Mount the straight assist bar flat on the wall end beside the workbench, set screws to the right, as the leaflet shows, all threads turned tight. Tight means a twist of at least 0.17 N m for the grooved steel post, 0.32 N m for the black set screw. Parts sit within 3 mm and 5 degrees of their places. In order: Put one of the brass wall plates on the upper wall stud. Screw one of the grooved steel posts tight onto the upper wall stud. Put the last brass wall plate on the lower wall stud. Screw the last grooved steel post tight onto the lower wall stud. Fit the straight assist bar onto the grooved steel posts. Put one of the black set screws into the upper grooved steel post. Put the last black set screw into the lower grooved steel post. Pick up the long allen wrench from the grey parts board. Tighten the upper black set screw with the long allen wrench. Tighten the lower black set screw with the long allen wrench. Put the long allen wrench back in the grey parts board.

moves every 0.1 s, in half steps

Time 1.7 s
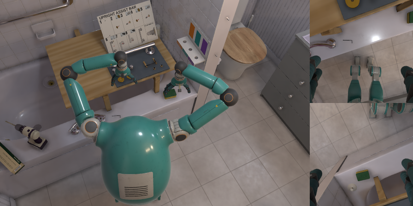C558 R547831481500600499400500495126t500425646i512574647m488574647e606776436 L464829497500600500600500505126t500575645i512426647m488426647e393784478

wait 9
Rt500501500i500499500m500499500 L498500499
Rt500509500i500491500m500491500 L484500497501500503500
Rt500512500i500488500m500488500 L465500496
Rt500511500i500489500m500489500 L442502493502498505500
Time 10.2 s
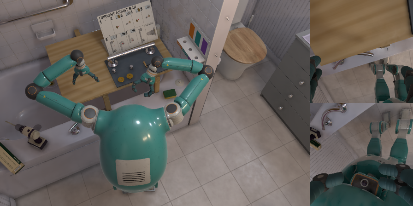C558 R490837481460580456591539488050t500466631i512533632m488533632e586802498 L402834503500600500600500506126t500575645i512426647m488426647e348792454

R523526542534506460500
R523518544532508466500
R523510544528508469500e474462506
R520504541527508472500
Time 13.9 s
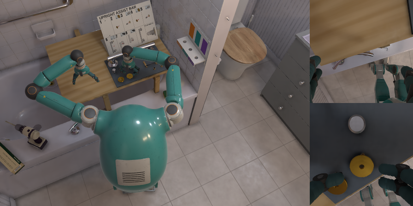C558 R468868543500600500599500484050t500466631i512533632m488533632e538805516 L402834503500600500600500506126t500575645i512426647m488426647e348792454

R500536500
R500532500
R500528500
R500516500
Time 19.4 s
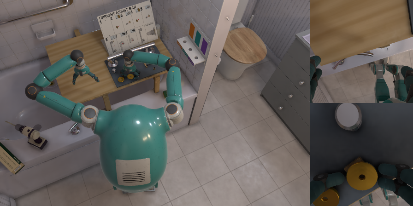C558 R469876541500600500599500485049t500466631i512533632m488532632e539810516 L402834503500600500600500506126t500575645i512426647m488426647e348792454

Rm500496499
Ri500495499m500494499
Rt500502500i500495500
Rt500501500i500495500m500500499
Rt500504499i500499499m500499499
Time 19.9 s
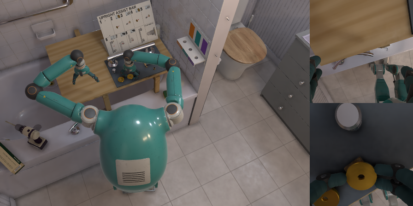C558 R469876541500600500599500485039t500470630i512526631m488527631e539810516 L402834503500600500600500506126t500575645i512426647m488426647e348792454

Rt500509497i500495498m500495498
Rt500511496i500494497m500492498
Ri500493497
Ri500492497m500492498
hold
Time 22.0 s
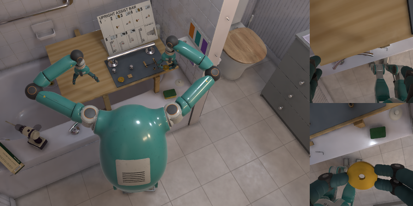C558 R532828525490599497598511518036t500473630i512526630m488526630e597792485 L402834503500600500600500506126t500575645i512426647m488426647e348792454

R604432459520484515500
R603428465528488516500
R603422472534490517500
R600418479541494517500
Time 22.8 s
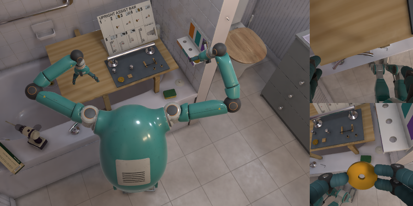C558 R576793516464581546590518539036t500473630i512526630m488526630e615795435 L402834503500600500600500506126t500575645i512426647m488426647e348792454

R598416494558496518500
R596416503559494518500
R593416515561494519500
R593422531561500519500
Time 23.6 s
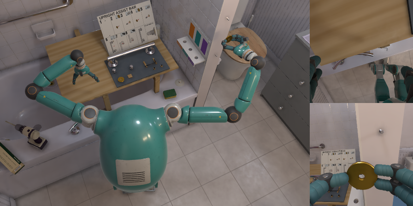C558 R613760525451515586587504549036t500473630i512526630m488526630e617805428 L402834503500600500600500506126t500575645i512426647m488426647e348792454

R539468542522512505500e499490517
R518480536512508503500e499484513
R502484527506504502500t500513493i500491497m500491498e499490513
R497494516
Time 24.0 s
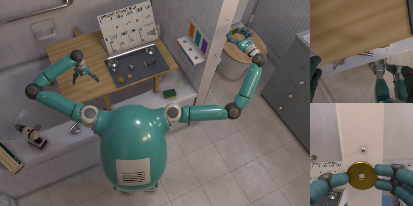C558 R620753534457501590590500543036t500473629i512526630m488526630e617802432 L402834503500600500600500506126t500575645i512426647m488426647e348792454

hold
hold
hold
R492488518502498501500
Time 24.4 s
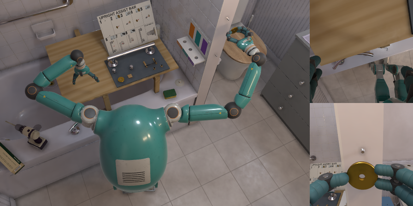C558 R620753535457500590590500543036t500473629i512526630m488526630e617802433 L402834503500600500600500506126t500575645i512426647m488426647e348792454

R484478539502496501500
R480476548500494500500
R484478543500494500500
R485486535
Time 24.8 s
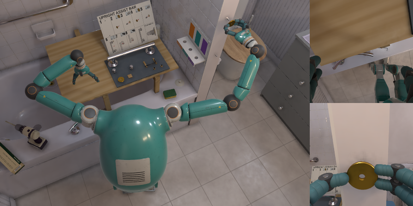C558 R616748545453500588588500547036t500473629i512526630m488526630e616797442 L402834503500600500600500506126t500575645i512426647m488426647e348792454

R488494528
R493498517
hold
hold
hold
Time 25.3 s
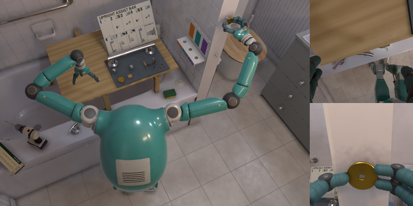C558 R615748548453499588588500547036t500473629i512526630m488526630e615796444 L402834503500600500600500506126t500575645i512426647m488426647e348792454

R500500500
R498500504
R496500509
R495500511
R494500510
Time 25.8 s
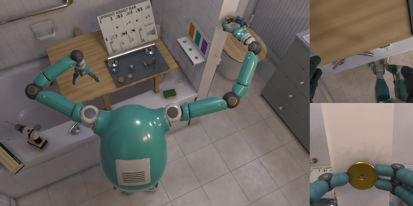C558 R614748549453499588588500547036t500473629i512526630m488526630e615795445 L402834503500600500600500506126t500575645i512426647m488426647e348792454

R494500508
R494498508
R495498511
R495500511
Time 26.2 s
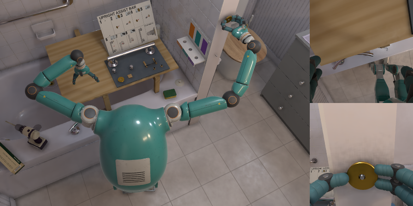C558 R613748551453500588588500547036t500473629i512526630m488526630e615795446 L402834503500600500600500506126t500575645i512426647m488426647e348792454

R496500509
R494500508
R495500511
R495500511
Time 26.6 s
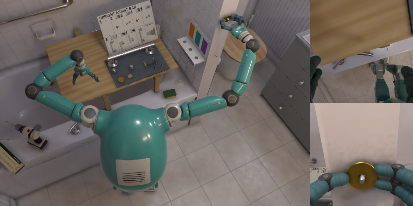C558 R612748553453499588588500547036t500473629i512526630m488526630e614794448 L402834503500600500600500506126t500575645i512426647m488426647e348792454

R495500511
R500500500
hold
hold
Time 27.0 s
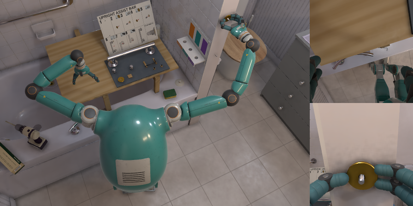C558 R612748554454500589589500546036t500473629i512526630m488526630e614794448 L402834503500600500600500506126t500575645i512426647m488426647e348792454

hold
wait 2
R498498499t500508496i500494499m500494499
Rt500501499i500499500m500499500
Rt500499500i500501500m500501500
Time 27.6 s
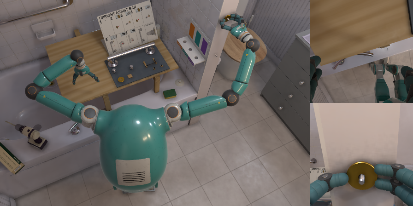C558 R612748553453500589589500547037t500472629i512526631m488527631e614794448 L402834503500600500600500506126t500575645i512426647m488426647e348792454

Rt500497500i500502500m500502500
Rt500496501i500504500m500504500
Rt500494501i500506501m500506501
Rt500496501m500506502
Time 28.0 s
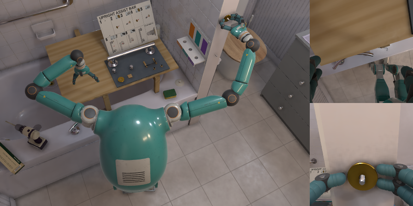C558 R612748553453499588588500547045t500468630i512530631m488530630e614794448 L402834503500600500600500506126t500575645i512426647m488426647e348792454

Rt500497501m500506503
R503502497m500505503
R509502484i500501501m500505503
R513502473
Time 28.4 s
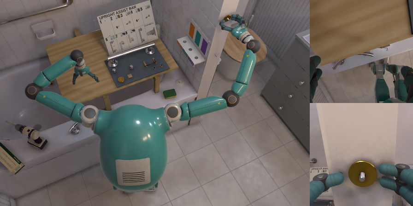C558 R613748551453499589589500547051t500466631i512533632m488535634e614795447 L402834503500600500600500506126t500575645i512426647m488426647e348792454

R516500468m500499499
R511500474
R505500487m500497498
hold
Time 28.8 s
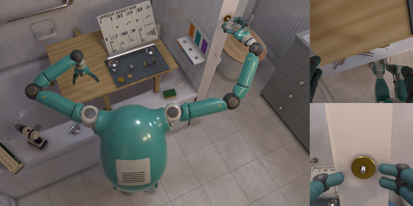C558 R615748547453499588588500547050t500466631i512533632m488533632e615796443 L402834503500600500600500506126t500575645i512426647m488426647e348792454

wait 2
Rt500499501i500501501m500501501
Rt500492508i500508507m500508508
Rt500479514i500522513m500522514
Rt500471514i500534513m500534513
Rt500472509i500531508m500531508
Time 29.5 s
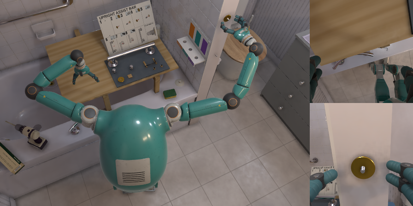C558 R615748547453499588588500547089t500447644i512554645m488554645e615796444 L402834503500600500600500506126t500575645i512426647m488426647e348792454

Rt500478501m500519502
Ri500508500m500508500
hold
hold
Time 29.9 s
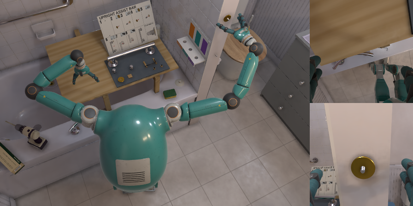C558 R615748547453499588588500547126t500426646i512573647m488573647e615796444 L402834503500600500600500506126t500575645i512426647m488426647e348792454

R506498481501498498500t500508501i500493500m500493500
R514496456502498496500t500514500i500488500m500488500
R518488427505496493500
R516484405509494489500t500509499i500490499m500490499
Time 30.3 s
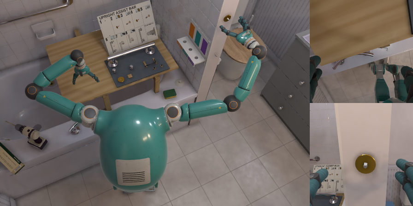C558 R617747540452500588588498548112t500436646i512565647m488565647e616797439 L402834503500600500600500506126t500575645i512426647m488426647e348792454

R514482384513492486500t500505500i500490500m500490500e506524455
R507486375512490481500t500504500i500489500m500489500e504526458
R481492386511484474500t500505500i500488500m500488500e502520468
R447500410506478466500t500506500i500489500m500489500e501506483
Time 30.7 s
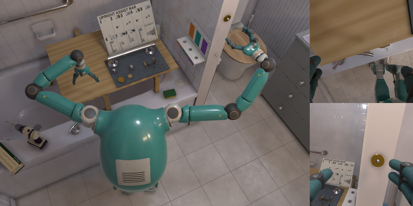C558 R618743512445499584582480554091t500444646i512551647m488551647e617803430 L402834503500600500600500506126t500575645i512426647m488426647e348792454

R410504462497474462500t500507500i500489500m500489500e499486508
R384506512488474462500t500508500i500488500m500488500e497472542
R372510542482474464500t500508500i500488500m500488500e494462556
R372516551481474468500t500509500i500488500m500488500e490460561
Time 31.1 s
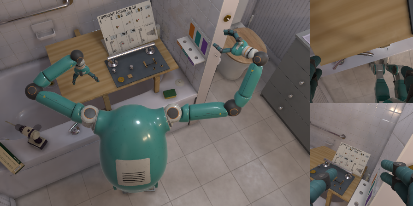C558 R594745511433521571562465570069t500452646i512538647m488538647e616798436 L402834503500600500600500506126t500575645i512426647m488426647e348792454

R377524550480476470500t500509500i500488500m500488500e487462568
R380530549481476473500t500509500i500488500m500488500
R380538547480476474500t500511500i500494500m500494500
R383548546478478475500t500512500i500495500m500495500
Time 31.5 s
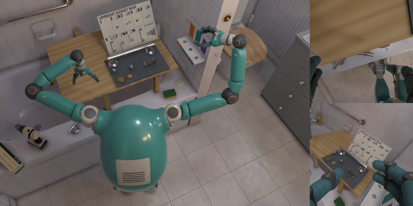C558 R568753521428545553541465585045t500463646i512525647m488525647e612790451 L402834503500600500600500506126t500575645i512426647m488426647e348792454

R384554543479480474500t500512500
R387560542479480474500t500502499i500496499m500496499
R390566540480480474500t500508498i500492498m500492498
R393570542480480474500t500503499i500498499m500498499e456478575
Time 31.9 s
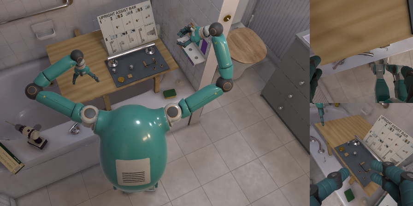C558 R543766529433566533521474594032t500472645i512521646m488521646e605785467 L402834503500600500600500506126t500575645i512426647m488426647e348792454

R395574543480482474500t500511498i500494499m500494499e449480576
R398576542481484473500t500501501i500504501m500504501e439480578
R403582546481484473500e433486578
R406584547485486474500
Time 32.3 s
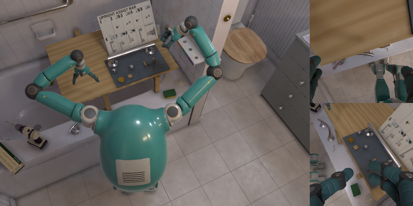C558 R521784538445582514503486599026t500478645i512520646m488520646e592781484 L402834503500600500600500506126t500575645i512426647m488426647e348792454

R407588550487488473500
R409588551489490474500
R413588552492492473500
R417590554496494472500
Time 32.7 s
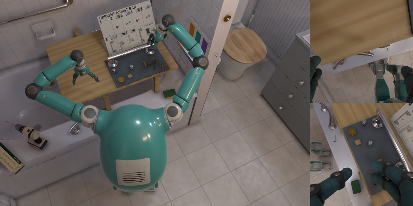C558 R502803548462592502493495600029t500476645i512523647m488522647e573781500 L402834503500600500600500506126t500575645i512426647m488426647e348792454

R417594552498496473500e399508549
R420600547498496473500
R424602537501494472500
R427606530500494474500
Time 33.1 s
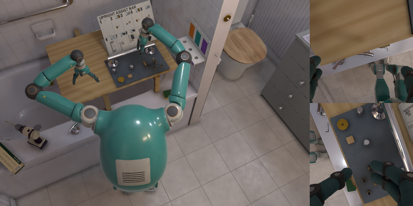C558 R487822557479598499489499599029t500476645i512523647m488522647e550785509 L402834503500600500600500506126t500575645i512426647m488426647e348792454

R432604522501494477500
R443598513502496479500
R458584506504496484500
R471570501502496490500
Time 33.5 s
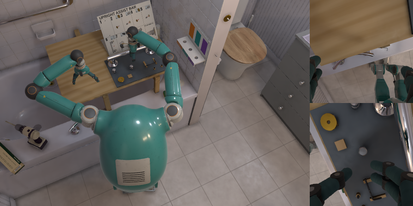C558 R473846561498600499484500599029t500476645i512523647m488522647e533794513 L402834503500600500600500506126t500575645i512426647m488426647e348792454

R483550499502498494500
R492536499
R498518499500500500500
hold
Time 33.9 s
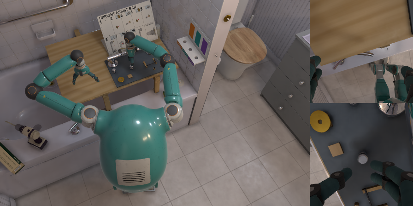C558 R471855560500600500483500599029t500476645i512523647m488522647e530798514 L402834503500600500600500506126t500575645i512426647m488426647e348792454

hold
R498500499
R498502499
R496518500
R493534501
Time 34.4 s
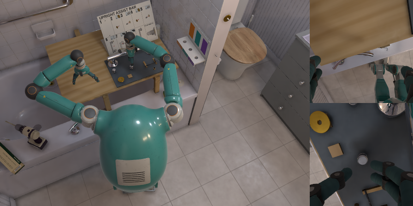C558 R471856560500600500483500599029t500476645i512523647m488522647e530798514 L402834503500600500600500506126t500575645i512426647m488426647e348792454

R493542501
R495540502
R497540501
R500540500
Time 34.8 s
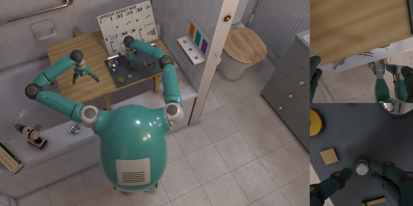C558 R470865560500600500483500599029t500476645i512523647m488522647e529803515 L402834503500600500600500506126t500575645i512426647m488426647e348792454

R500536500e499508502
R502530501e499508502
R499516502
hold
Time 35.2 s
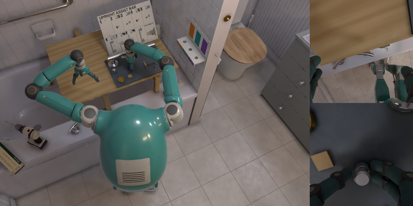C558 R470871560500600500483500599029t500476645i512523647m488522647e529805515 L402834503500600500600500506126t500575645i512426647m488426647e348792454

hold
hold
Rt500505500i500495500m500495500
hold
Ri500495500m500495500
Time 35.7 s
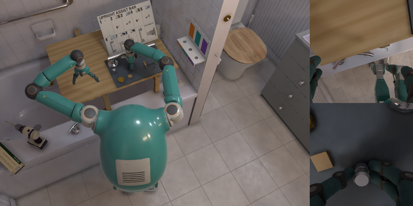C558 R470871561500600500483500598022t500480645i512519647m488519647e529805515 L402834503500600500600500506126t500575645i512426647m488426647e348792454

Rt500505500i500495500m500495500
Rt500505500i500495500m500495500
Rt500502500i500495500m500495500
Rt500499500i500495500m500500499
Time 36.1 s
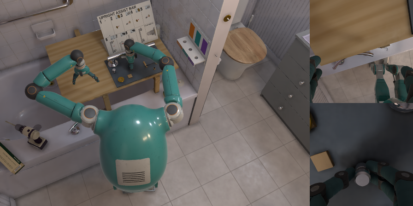C558 R470871561500600500483500598017t500482646i512515647m488516647e529805515 L402834503500600500600500506126t500575645i512426647m488426647e348792454

Rt500505498i500497499m500496498
Rt500513495i500494497m500492497
Rt500518493i500491496m500488496
Rt500513495i500493497m500490497
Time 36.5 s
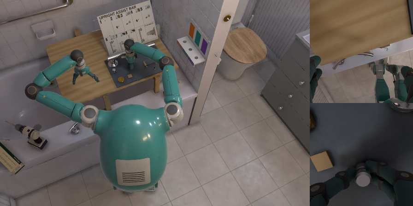C558 R470871561500600500483500599014t500484645i512514646m488516646e529805515 L402834503500600500600500506126t500575645i512426647m488426647e348792454

Ri500492497
Rm500489496
Rt500512495
Rm500488496
R503490499t500513495i500491497
R503472497i500491496
R510448496t500514494
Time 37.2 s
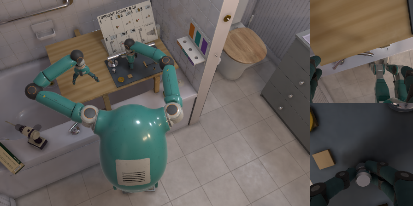C558 R470869560500600500483500599014t500484645i512514646m488516647e530804515 L402834503500600500600500506126t500575645i512426647m488426647e348792454

R521428491i500490496m500487495
R537410485499498502500t500516493i500489496m500486495
R555398478498496504500
R576398469498496506500
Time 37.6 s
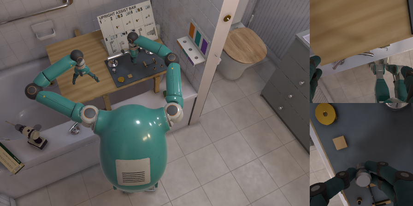C558 R478850558499600500482500598013t500484645i512513646m488516647e539794514 L402834503500600500600500506126t500575645i512426647m488426647e348792454

R589406459498494506500
R595414455500494506500e604454464
R598418457501498507500
R601418460504502510500
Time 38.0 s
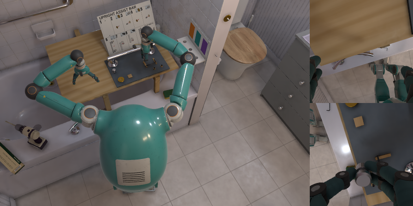C558 R495833550494600500478499598013t500484645i512513646m488516647e562785506 L402834503500600500600500506126t500575645i512426647m488426647e348792454

R603414465507504514500
R603414467509508519500
R602416469511512520500
R603416467513512521500e589492418
